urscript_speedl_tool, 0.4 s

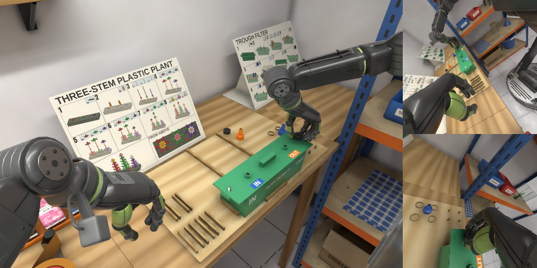R 294 502 675, 1 100 1, 97 -1 25, 19, tips 15 30 124, 21 63 126, 4 64 126, -12 58 121, -28 60 109. L -101 412 285, 1 100 0, -73 0 -68, 20, tips 15 -30 124, 24 -64 126, 6 -65 126, -10 -40 66, -21 -39 60. Base. Camera 614, 0 60 80, 100 0 0

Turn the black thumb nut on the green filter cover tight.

speedl(in_tool([-0.003, 0.002, -0.005, 0.02, 0.01, -0.79]), a=5) # right
rq_move(186) # right
set_thumb([-0.003, -0.047, 0.010]) # right
set_index([0.001, 0.027, 0.004]) # right
set_middle([-0.001, 0.028, 0.005]) # right
set_ring([0.000, 0.013, 0.000]) # right
set_little([0.000, 0.013, 0.000]) # right
speedl(in_tool([-0.001, 0.000, 0.000, 0.00, 0.00, 0.00]), a=5) # left
rq_move(203) # left
set_thumb([0.000, 0.000, 0.000]) # left
set_index([0.000, 0.000, 0.000]) # left
set_middle([0.000, 0.000, 0.000]) # left
set_ring([0.000, 0.000, 0.000]) # left
set_little([0.000, 0.000, 0.000]) # left
set_base([0.000, 0.000, 0.000])
